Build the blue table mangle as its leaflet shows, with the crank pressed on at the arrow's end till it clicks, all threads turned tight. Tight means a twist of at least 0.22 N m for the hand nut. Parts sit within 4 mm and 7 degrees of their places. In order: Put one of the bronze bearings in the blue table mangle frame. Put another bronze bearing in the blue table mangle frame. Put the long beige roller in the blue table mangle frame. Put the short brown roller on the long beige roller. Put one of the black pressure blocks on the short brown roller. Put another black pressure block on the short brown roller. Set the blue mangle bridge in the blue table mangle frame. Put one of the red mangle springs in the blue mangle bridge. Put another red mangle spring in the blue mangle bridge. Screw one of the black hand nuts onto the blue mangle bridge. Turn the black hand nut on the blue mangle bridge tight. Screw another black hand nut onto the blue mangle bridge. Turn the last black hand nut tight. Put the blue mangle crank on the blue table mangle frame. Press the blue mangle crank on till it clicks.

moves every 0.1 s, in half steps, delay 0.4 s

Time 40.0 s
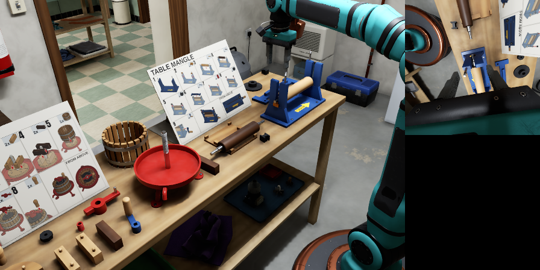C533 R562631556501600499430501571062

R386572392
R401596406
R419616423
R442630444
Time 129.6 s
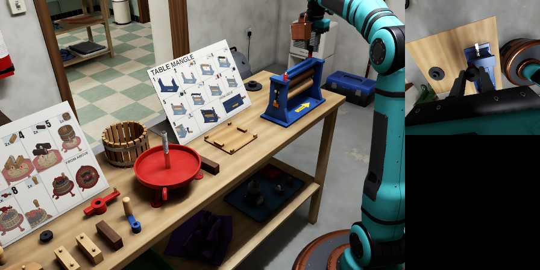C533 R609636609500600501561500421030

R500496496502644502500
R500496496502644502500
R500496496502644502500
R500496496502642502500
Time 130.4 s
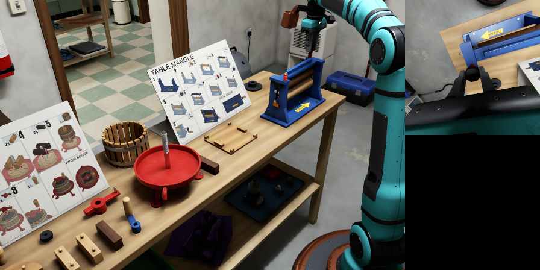C533 R609637609500600500418500442030

R502496496502644500500
R502496496502644500500
R502496496502644500500
R500496496502644500500
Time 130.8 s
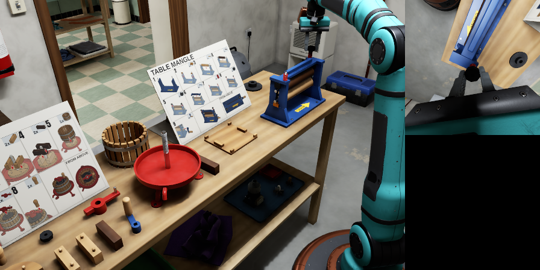C533 R609637609500600500402500518030

R500496496502644500500
R502496496502642500500
R502496496502642500500
R502496496502642500500
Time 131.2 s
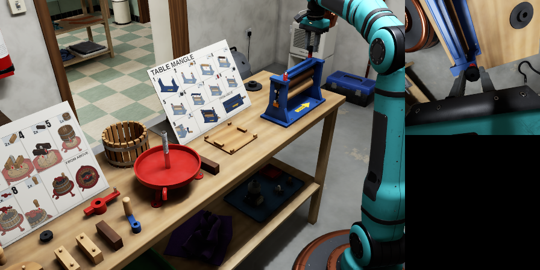C533 R609637609500600500445500584030

R502496496502644500500
R502496496502644500500
R502498496502644500500
R502496496500616500500
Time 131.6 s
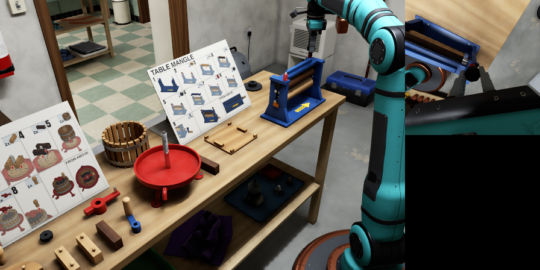C533 R609637609500600500522500598030

R502496496500572500500
hold
hold
hold
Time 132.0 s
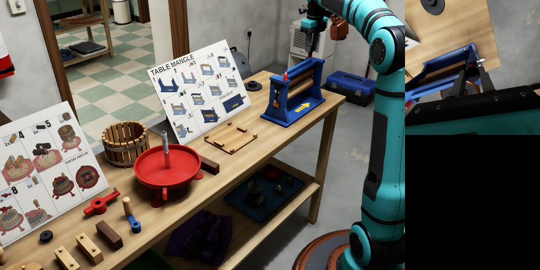C533 R609637609500600500586500552030

hold
R500496498
hold
hold
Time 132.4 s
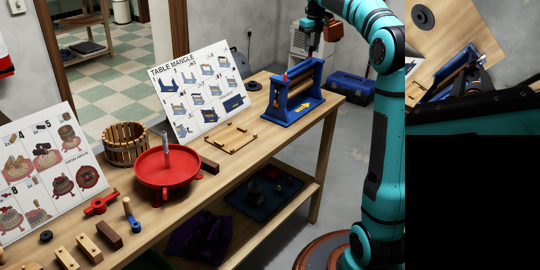C533 R609637609500600500595500532030

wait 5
R500498498500500500510
hold
hold
hold
hold
R500496496502468500500
R500496494502424500500
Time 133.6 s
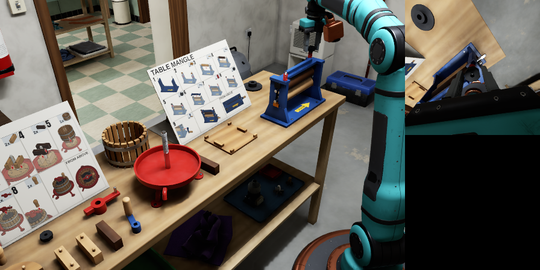C533 R609637609500600500595500532040

R500496494502386500500
R500496496500366498500
R500496496500360498500
R500496498500358498500
R500496496500358498500
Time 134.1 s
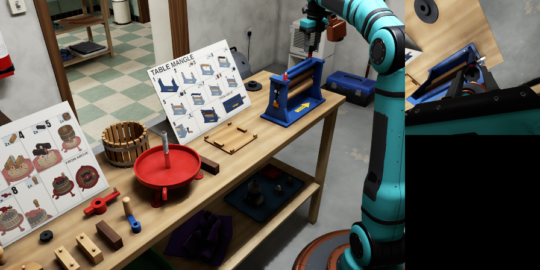C533 R609637609500600501585500553040

R500496496500358500500
R500498496500358500500
R500498498502358500500
R500498498502358500500
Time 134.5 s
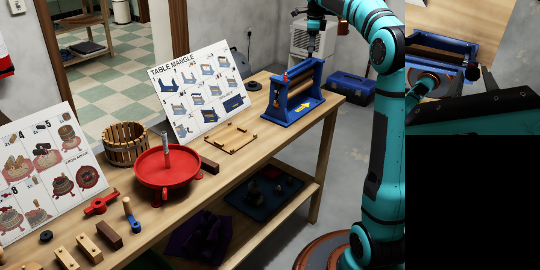C533 R609637609500600500523500597040

R500496498502358500500
R500496496500358498500
R500496496500358498500
R500498496500358500500
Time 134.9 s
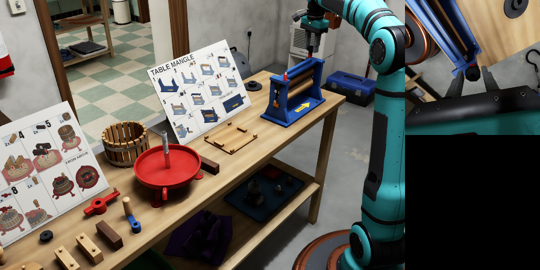C533 R609637609500600500446500584040

R500498498500358500500
R502498498500358500500
R500496498500358500500
R500496496500358500500
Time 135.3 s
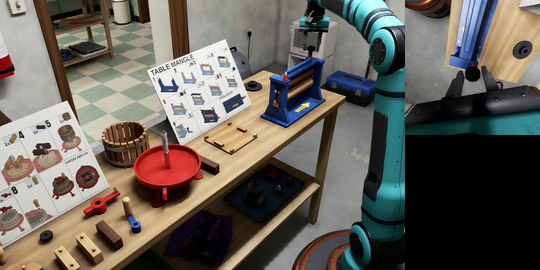C533 R609637609501600500402501519040

R500496496500358500500
R500496496500358500500
R500496498500358500500
R500498498500358500500
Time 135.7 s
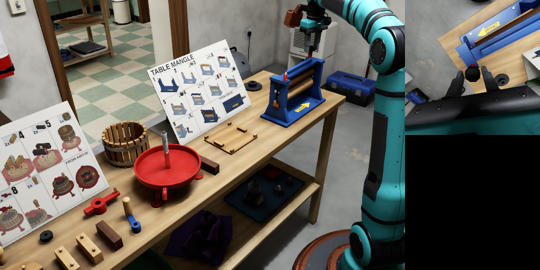C533 R609637609501600501418501442040

R500498498500358498500
R500498498500358498500
R500496496498358498500
R500496496498358498500
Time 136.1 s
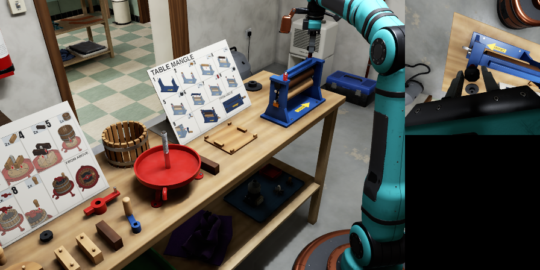C533 R609637609500600501485501401040

R500496498498378498500
R500498498500420500500
R500498498500462500500
hold
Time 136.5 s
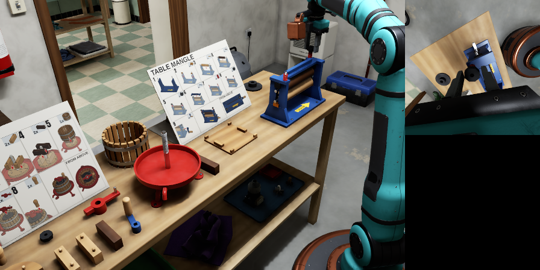C533 R609637609500600501561501421040

R500496496500498500460
hold
R500496496
hold
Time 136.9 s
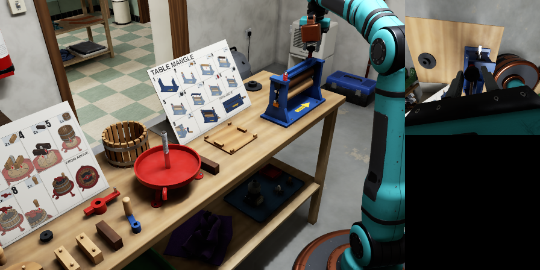C533 R609637609500600501590500455040

R500496496500522500500
R500496496500564500500
R500496496500604500500
R500496496500630500500
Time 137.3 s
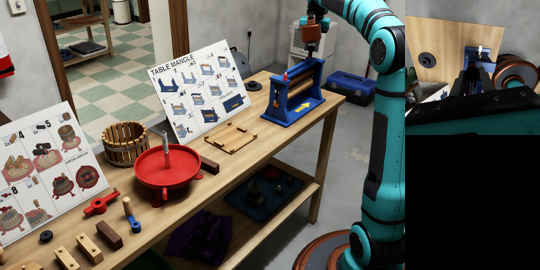C533 R609637609500600501590500456030

R500496496500640502500
R502496496500644502500
R502496496502644502500
R502496496502644502500
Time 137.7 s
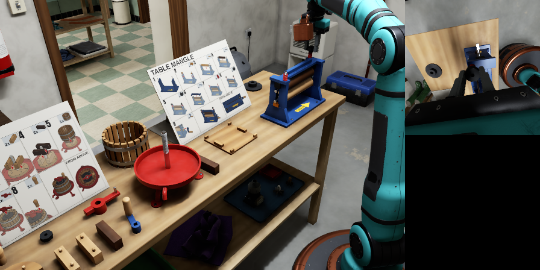C533 R609637609500600501569500427030

R500496496502644502500
R500496496502644502500
R500496496502644502500
R500496496502644502500
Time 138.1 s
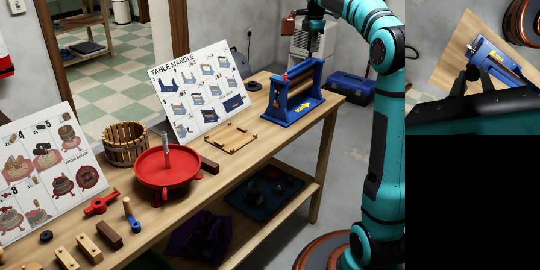C533 R609637609501600500496500400030

R500496496502644500500
R502496496502644500500
R500496496502644500500
R500496496502644500500
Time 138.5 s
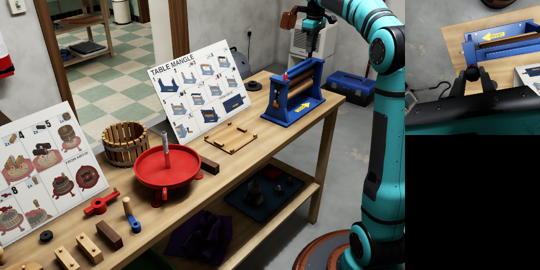C533 R609637609500600500425500434030

R500496496502646500500
R500496496502644500500
R500496496502644500500
R500496496502644500500
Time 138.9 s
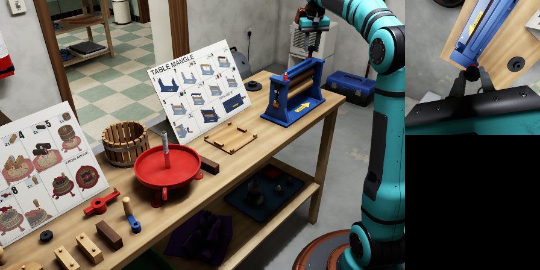C533 R609637609500600500400500508030

R500496496502644500500
R500496496502644500500
R500496496502644500500
R500496496502644500500
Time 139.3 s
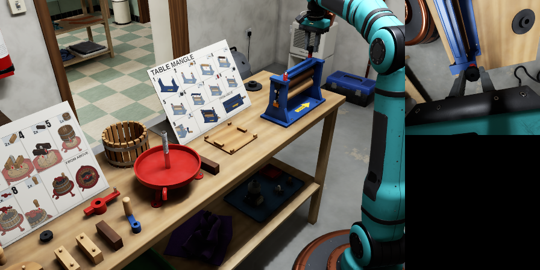C533 R609637609500600500437500578030

R500496496502644500500
R500496496502644500500
R500496496502644500500
R500496496502634500500
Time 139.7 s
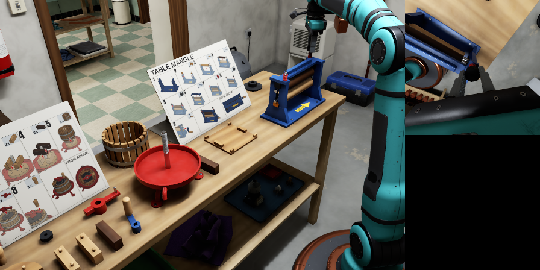C533 R609637609500600500513500599030

R500496496502596500500
hold
hold
hold
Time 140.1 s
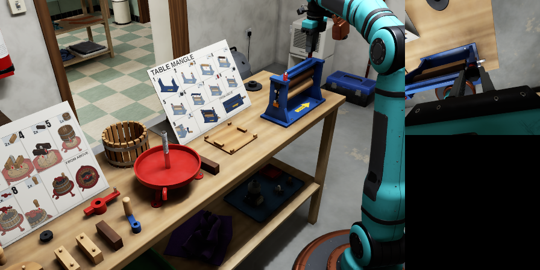C533 R609637609500600500580500560030

hold
R500496498500500500500
hold
hold
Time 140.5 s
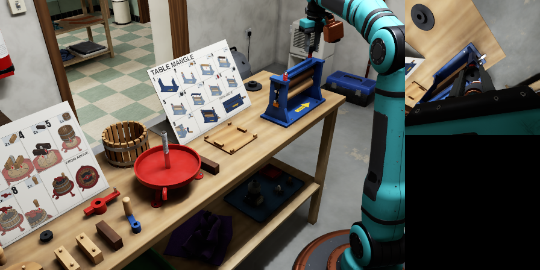C533 R609637609500600500595500532030

hold
hold
R500496496500500500510
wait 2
R500498498
R500498498502482500500
R500498498502440500500
R500496496502398498500
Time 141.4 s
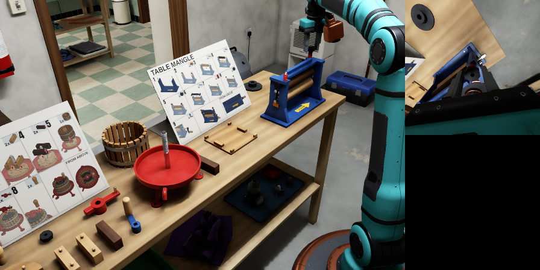C533 R609637609500600500595500532040

R500496496500370498500
R500496496500360498500
R500498496500358498500
R500498496500358498500
R500498496500358498500
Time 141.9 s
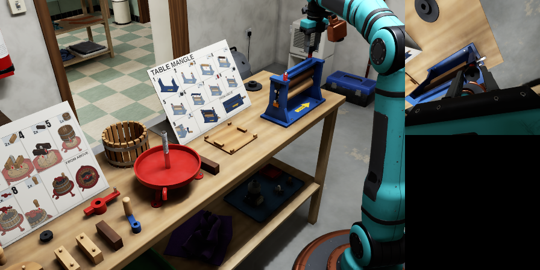C533 R609637609500600501584500555040

R500496498500358500500
R500496498500358500500
R500496498500358500500
R500496496502358500500
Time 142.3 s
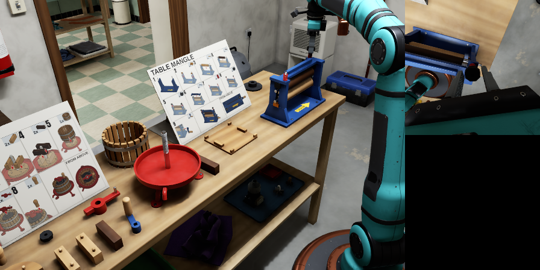C533 R609637609500600501520499598040

R500498496502358500500
R500498496502358500500
R500498498500358498500
R500496498500358498500
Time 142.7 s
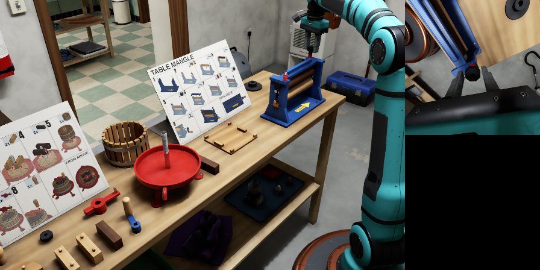C533 R609637609500600500443500582040

R500496498500358500500
R500496496500358500500
R500496496500358500500
R500498496500358500500
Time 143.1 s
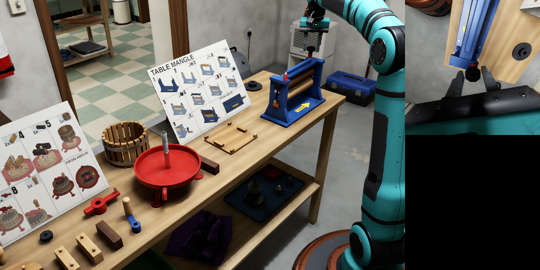C533 R609637609500600501401500516040

R500498498500358500500
R500498498500358500500
R500496498500358498500
R500496496500358498500
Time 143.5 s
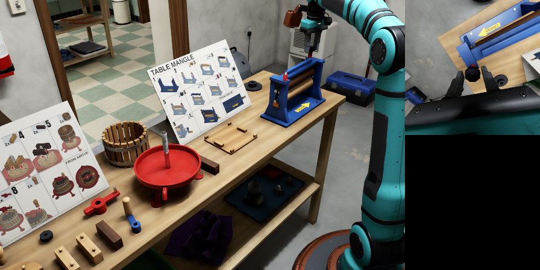C533 R609637609500600501420501440040

R500496496498358498500
R500496496498358498500
R500498498498358498500
R500498498500368500500
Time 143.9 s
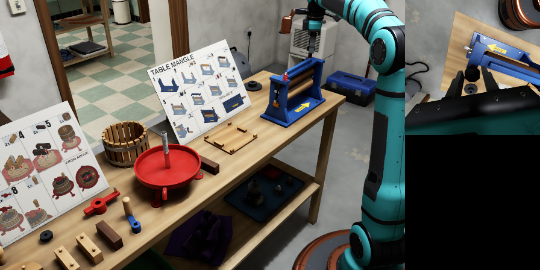C533 R609637609500600501488501401040

R500498498500406500500
hold
hold
R500496498500496500460
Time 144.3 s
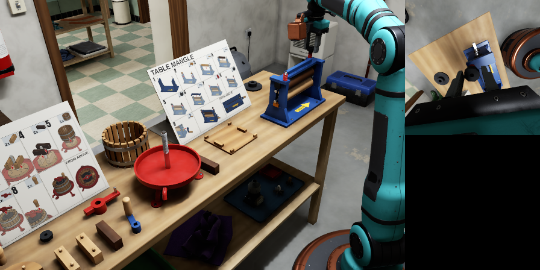C533 R609637609500600501564500423040

R500496496500500500500
hold
hold
R500496496500512500500
